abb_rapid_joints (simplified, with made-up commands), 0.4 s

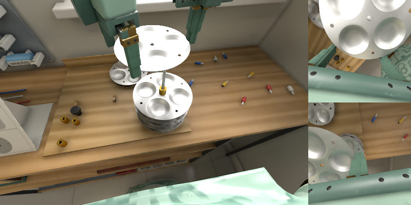R joints 127 36 -87 105 -112 128 21, 457 -149 272, 1 -1 -100, 7 -100 1, 0. L joints 147 15 -106 101 159 -95 39, 419 17 271, 3 -2 -100, -91 -40 -2, 110. Torso joints 237. Base. Camera 180 -12 438, 54 -9 -84, -17 -99 0
T_ROB_R: MoveAbsJ [127.3,36.4,-86.7,104.6,-112.3,128.1,21.4], v10, fine, tool0;
T_ROB_R: g_MoveTo 0.0;
T_ROB_L: MoveAbsJ [146.8,15.3,-106.1,101.3,158.9,-95.1,39.2], v10, fine, tool0;
T_ROB_L: g_MoveTo 110.0;
Set_torso [237.1];
Set_base [0.0,0.0,0.0];

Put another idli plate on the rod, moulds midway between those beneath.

T_ROB_R: MoveAbsJ [127.4,41.9,-83.8,113.6,-109.1,128.3,19.9], v150, fine, tool0;
T_ROB_R: g_MoveTo 0.2;
T_ROB_L: MoveAbsJ [146.4,12.9,-99.4,107.3,158.2,-93.1,54.0], v200, fine, tool0;
